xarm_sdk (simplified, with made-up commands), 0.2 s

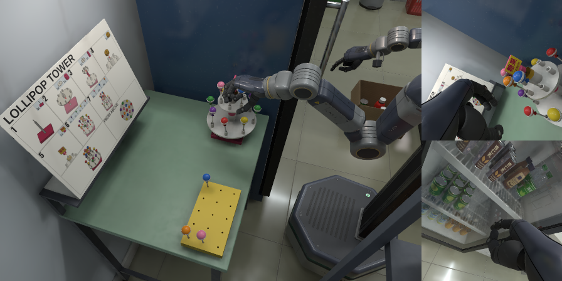R 261 -311 855, -2 -21 -98, 100 -7 0, 0, tips 33 78 95, 29 110 122, 6 40 64, -10 37 59, -22 38 55. L 542 269 1037, 40 26 -88, -89 35 -30, 33, tips 14 -23 124, 23 -71 125, 6 -71 125, -10 -40 66, -21 -39 59. Base. Camera 303 864 1652, 30 -55 -78, -89 -46 -1
right.set_servo_cartesian([261.2, -310.9, 855.3, -179.8, 11.9, 85.9])
right.set_gripper_position(0)
right.move_thumb(33.2, 78.0, 95.0)
right.move_index(29.1, 110.0, 121.5)
right.move_middle(5.6, 40.2, 64.0)
right.move_ring(-10.0, 37.4, 58.5)
right.move_little(-22.3, 37.7, 54.7)
left.set_servo_cartesian([541.5, 269.4, 1037.4, -161.2, 21.6, -104.4])
left.set_gripper_position(294)
left.move_thumb(14.5, -22.6, 124.0)
left.move_index(23.5, -70.8, 125.4)
left.move_middle(6.3, -71.0, 125.3)
left.move_ring(-9.8, -40.0, 66.0)
left.move_little(-21.1, -39.4, 59.3)
base.move(0.0, 0.0, 0.0)

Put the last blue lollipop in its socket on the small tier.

right.set_servo_cartesian([261.4, -310.7, 855.4, -179.9, 12.0, 85.9])
right.move_thumb(33.2, 78.1, 94.6)
right.move_index(28.3, 109.2, 121.9)
right.move_middle(5.7, 40.7, 64.0)
right.move_ring(-10.0, 37.4, 58.9)
right.move_little(-22.1, 37.8, 54.8)
left.set_servo_cartesian([543.8, 323.9, 1017.7, -170.8, 20.3, -103.8])
left.set_gripper_position(293)
left.move_thumb(14.6, -22.7, 124.0)
left.move_index(23.5, -70.9, 125.4)
left.move_middle(6.3, -70.8, 125.3)
left.move_ring(-9.9, -40.1, 65.3)
left.move_little(-21.3, -39.4, 59.1)
base.move(-0.1, -0.2, 0.0)
